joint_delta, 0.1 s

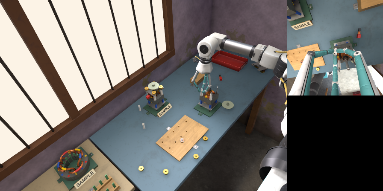R joints 99 68 -91 74 -86 91 -40, 575 -459 147, 3 6 -100, -69 -72 -6, 9, tips 0 -10 200, 10 6 201, -10 6 200. Torso joints 313. Base. Camera 60 319 1004, 60 -42 -68, -68 -72 -15

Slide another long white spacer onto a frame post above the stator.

R502500501498500503499491t500501500i499500500m501499500 B500500500
